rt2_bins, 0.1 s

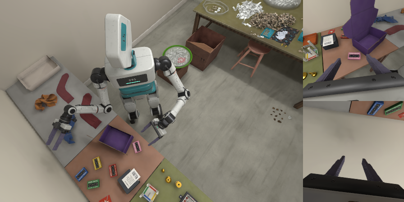R 457 -603 307, 80 -56 -23, 60 77 22, 70. L 486 13 148, 24 -72 -65, -94 -33 3, 103. Base. Camera 739 90 1280, -43 1 -90, 17 98 -7

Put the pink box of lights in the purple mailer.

0 128 128 128 95 152 135 116 133 113 117 131 128 120 50 128 128 128
